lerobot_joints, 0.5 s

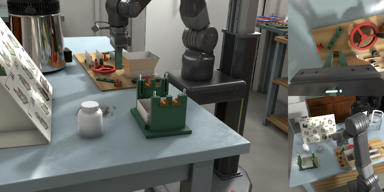R joints -19 26 102 0 52 25, 457 65 902, 0 0 -100, -11 -99 0, 19. Torso joints 398. Base. Camera 823 1241 1256, -35 -86 -36, -93 37 3
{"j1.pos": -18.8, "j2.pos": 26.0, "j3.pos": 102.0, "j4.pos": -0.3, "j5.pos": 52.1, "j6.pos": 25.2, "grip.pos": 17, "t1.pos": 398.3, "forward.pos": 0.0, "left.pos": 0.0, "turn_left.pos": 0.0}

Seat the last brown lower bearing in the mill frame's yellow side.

{"j1.pos": -34.0, "j2.pos": 24.9, "j3.pos": 95.7, "j4.pos": 0.1, "j5.pos": 59.5, "j6.pos": 39.9, "grip.pos": 0, "t1.pos": 398.3, "forward.pos": 0.1, "left.pos": 0.0, "turn_left.pos": 0.0}
